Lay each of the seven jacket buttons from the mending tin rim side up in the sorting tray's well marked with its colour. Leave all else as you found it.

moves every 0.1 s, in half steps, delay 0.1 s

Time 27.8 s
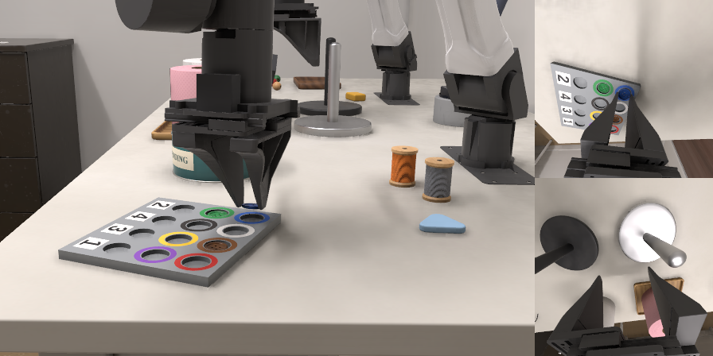C516 R521520510504600499503499400075 L497542378498600493596500471019

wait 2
L501506492
L500510486
L500510488
L501510494
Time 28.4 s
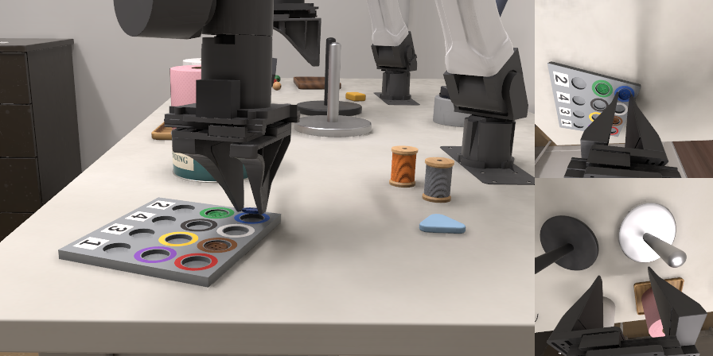C516 R521520510504600499503499400075 L497544377498600493596500471019

hold
L502506498498500498509
hold
L502502498
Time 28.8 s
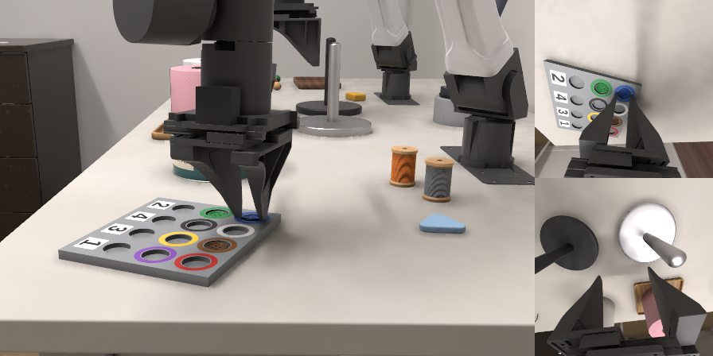C516 R521520510504600499503499400075 L497544376498600493596500471028

hold
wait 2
L498482512502496498500
L492458527506490501500
L489434549508486501500
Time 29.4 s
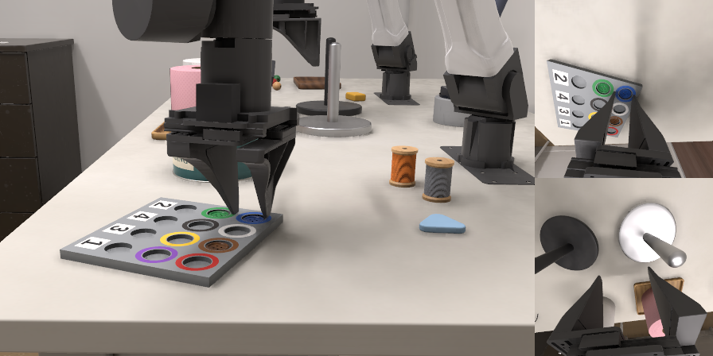C516 R521520510504600499503499400075 L497541378499600494597499474028

L485426571510482501500
L480436592512482500500
L473454609512480502500
L470474619512482502500
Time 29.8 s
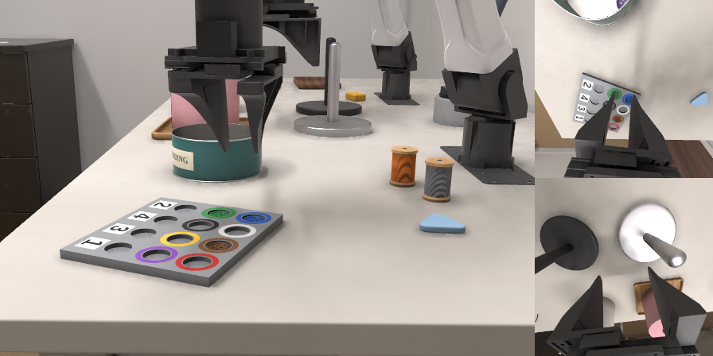C516 R521520510504600499503499400075 L493530394501600500599499485028

L470490623512482504500
L469502629512482504500
L471510625512480504500
L476512606512480504500
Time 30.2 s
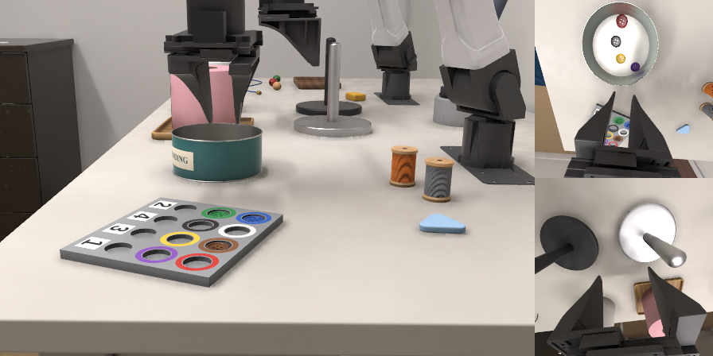C516 R521520510504600499503499400075 L488529414500600504600500496028

L485510581512482502500
L491508551508488501500
L496506528
L496504514502498502500
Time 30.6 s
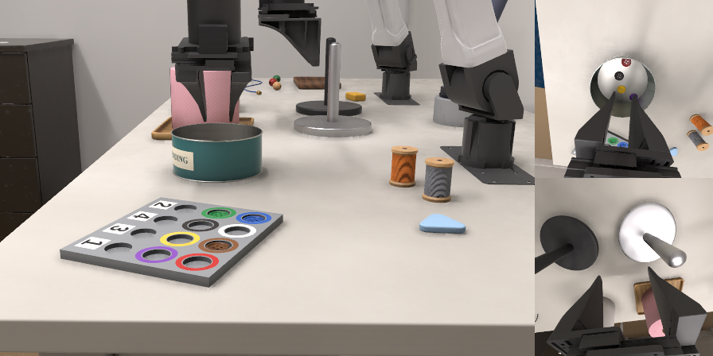C516 R521520510504600499503499400075 L486531427500600509600499506028

hold
hold
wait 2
L496516518502498500500
L494536533502496500500
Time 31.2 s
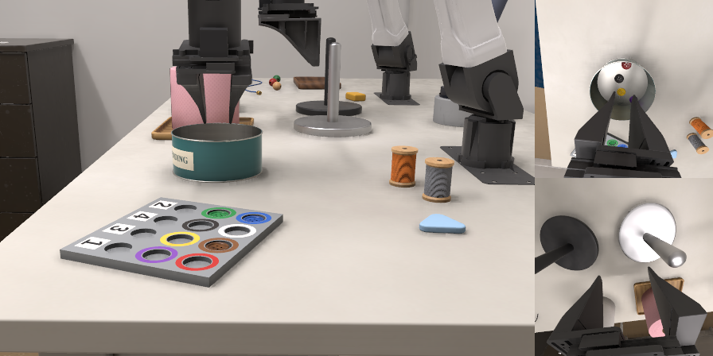C516 R521520510504600499503499400075 L486532428500600509600500506028

L492556547504494501500
L491566553
L495556540502496500500
L499542524
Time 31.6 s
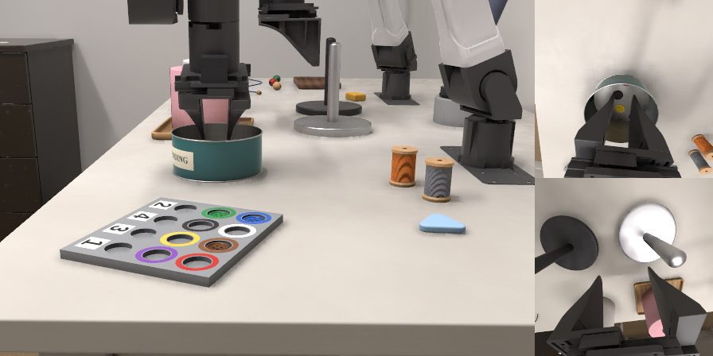C516 R521520510504600499503499400075 L484542436499600509600500509028

L501526510
L499516504
hold
L500506500500500500497
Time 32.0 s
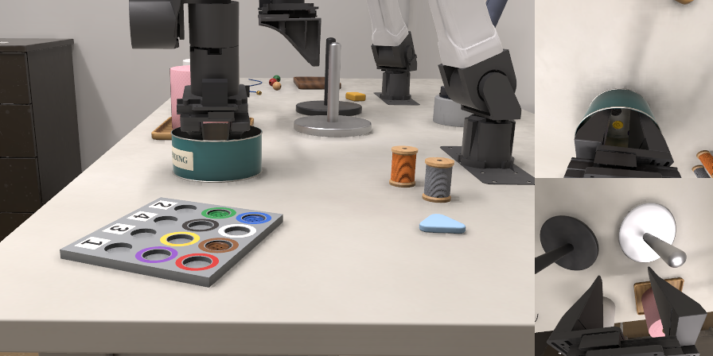C516 R521520510504600499503499400075 L484546438499600509600500509028

hold
hold
L500506498500498500497
hold
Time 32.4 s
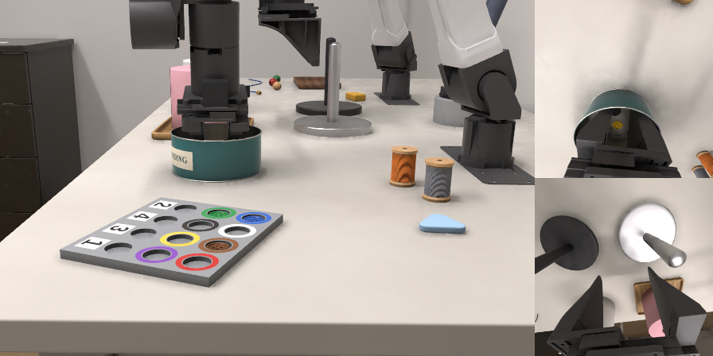C516 R521520510504600499503499400075 L484546438499599510600500509023

L498506498500500500497
hold
L498506498498500500497
hold
